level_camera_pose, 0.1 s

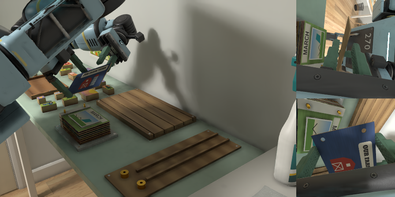R -243 335 941, 49 85 21, 28 -38 88, 103. L -152 290 956, -29 38 -88, -48 -85 -21, 24. Base. Camera 1278, -2 39 92, 100 5 0
R439584485549585521528462588103 L462572489471538412452415479024 B500500500

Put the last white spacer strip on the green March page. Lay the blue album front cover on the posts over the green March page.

R439584485549585521528462588097 L462572490
